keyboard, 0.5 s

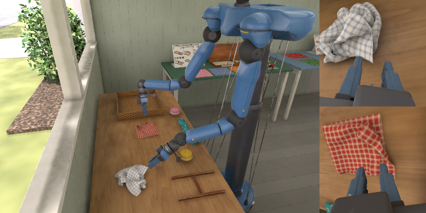R -126 833 1425, 8 93 -37, -22 38 90, 24. L -63 875 932, -75 64 -16, 7 32 94, 34. Base. Camera 929, -1 48 88, 100 2 0

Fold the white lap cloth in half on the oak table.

L> a13 f11 s5
